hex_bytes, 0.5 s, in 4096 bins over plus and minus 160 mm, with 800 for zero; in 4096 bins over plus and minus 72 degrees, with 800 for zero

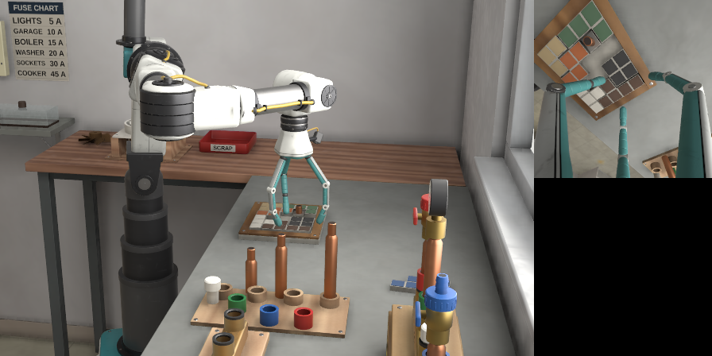R 59 596 1584, -1 100 -1, 27 -1 -96, 86, tips 0 -45 200, 53 31 200, -37 22 200. Base. Camera 645, 0 30 95, 100 0 0

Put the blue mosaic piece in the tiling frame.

A89CB778380480A81981A800800800800800800800800800800800800
